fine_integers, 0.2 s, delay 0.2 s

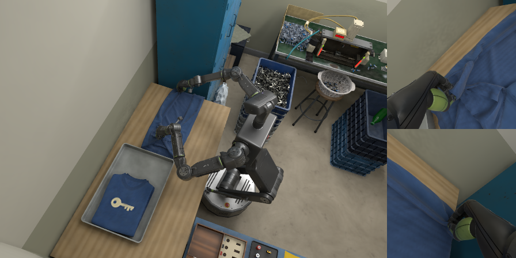R 688 -233 837, 12 1 -99, 98 15 12, 0, tips 15 49 120, 17 60 126, 4 54 124, -13 51 122, -28 53 110. L 563 210 874, -4 0 -100, -100 -3 4, 0, tips 16 -48 121, 20 -61 126, 4 -57 125, -12 -53 122, -28 -55 109. Base. Camera 27 1003 2490, 20 -50 -84, -86 -50 9
68843,-23320,83720,19897,23149,1242,0,1509,4920,12021,1724,5955,12587,351,5375,12374,-1255,5103,12176,-2789,5287,10965,56267,20958,87369,22335,-21661,-460,0,1550,-4802,12079,2007,-6062,12564,352,-5674,12451,-1242,-5314,12172,-2796,-5504,10939,0,0,0

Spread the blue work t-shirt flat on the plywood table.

68622,-23612,83604,19889,23151,1249,0,1904,6950,10899,1951,3760,11694,427,4873,12149,-1256,5186,12177,-2782,5284,10966,54657,21570,86087,22183,-21519,-777,0,1877,-6990,10876,1967,-4051,11753,454,-5004,12186,-1243,-5309,12174,-2790,-5500,10940,-11,2,-1
